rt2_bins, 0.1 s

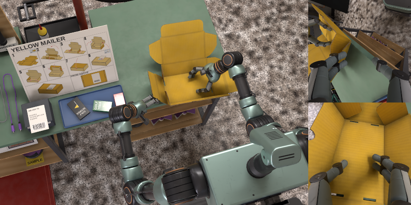R 550 -38 862, 2 59 -80, 99 9 9, 58, tips 0 -37 145, 12 38 147, -12 39 146. L 493 203 885, 25 -62 -75, -28 69 -66, 60, tips 0 39 146, 12 -39 147, -12 -38 147. Base. Camera -61 409 2583, 31 -13 -94, -28 -96 4

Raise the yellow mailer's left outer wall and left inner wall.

0 128 128 128 128 128 128 112 128 128 128 128 128 128 128 128 128 132 137 142 124 128 123 126 128 128 128 128 128 128 128 128 128 128 128 128
